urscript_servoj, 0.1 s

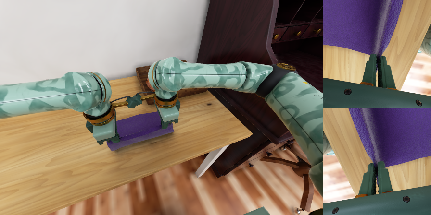R joints 100 31 -83 116 125 -116 29, 455 -93 881, 3 2 -100, 100 6 3, 6. L joints 108 30 -92 118 124 -106 35, 441 83 880, 4 0 -100, -100 -6 -3, 6. Torso joints 205. Base. Head -14 46. Camera 205 -20 1239, 68 -17 -72, -25 -97 0
servoj([1.7414, 0.5458, -1.4543, 2.0211, 2.1886, -2.0250, 0.5121]) # right
rq_move(241) # right
servoj([1.8794, 0.5152, -1.6112, 2.0556, 2.1609, -1.8568, 0.6165]) # left
rq_move(242) # left
set_torso([0.205])
set_base([0.000, 0.000, 0.0000])
set_head([-0.2499, 0.7988])

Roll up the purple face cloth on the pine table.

servoj([1.6915, 0.5627, -1.4853, 2.0947, 2.1319, -1.9937, 0.5508]) # right
rq_move(239) # right
servoj([1.8298, 0.5188, -1.6394, 2.1223, 2.0992, -1.8197, 0.6636]) # left
rq_move(239) # left
set_base([0.000, 0.000, -0.0003])
set_head([-0.2476, 0.7988])
